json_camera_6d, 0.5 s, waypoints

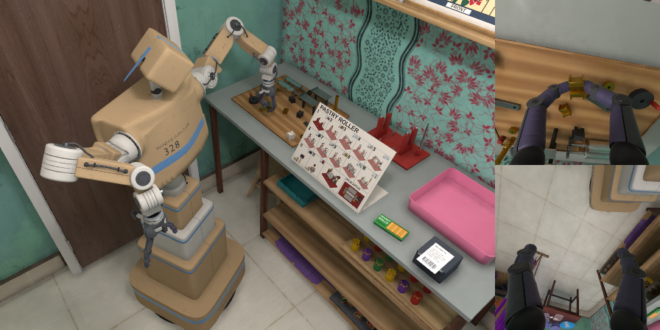R -279 263 1342, 1 72 69, 48 -61 63, 126, tips 0 -74 146, 0 74 147. L 104 -290 2127, 2 72 69, -76 -44 48, 16, tips 0 16 145, 0 -17 146. Base. Camera 1345, -2 -72 -69
{"right": {"position": [-0.279, 0.263, 1.342], "rotation": [-0.879, -0.322, 0.352, 0.477, -0.614, 0.629], "gripper": 0.126, "thumb": [0.000, -0.074, 0.146], "index": [0.000, 0.074, 0.147]}, "left": {"position": [0.104, -0.290, 2.127], "rotation": [-0.652, 0.534, -0.538, -0.758, -0.441, 0.482], "gripper": 0.016, "thumb": [0.000, 0.016, 0.145], "index": [0.000, -0.017, 0.146]}, "base": [0.000, 0.000, 0.000]}

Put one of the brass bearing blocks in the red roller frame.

{"right": {"position": [-0.279, 0.263, 1.342], "rotation": [-0.879, -0.322, 0.353, 0.477, -0.615, 0.627], "gripper": 0.126, "thumb": [0.000, -0.074, 0.146], "index": [0.000, 0.074, 0.147]}, "left": {"position": [0.089, -0.425, 2.136], "rotation": [-0.573, 0.576, -0.583, -0.820, -0.385, 0.424], "gripper": 0.001, "thumb": [0.000, -0.017, 0.126], "index": [0.000, 0.028, 0.115]}, "base": [0.000, 0.000, 0.000]}
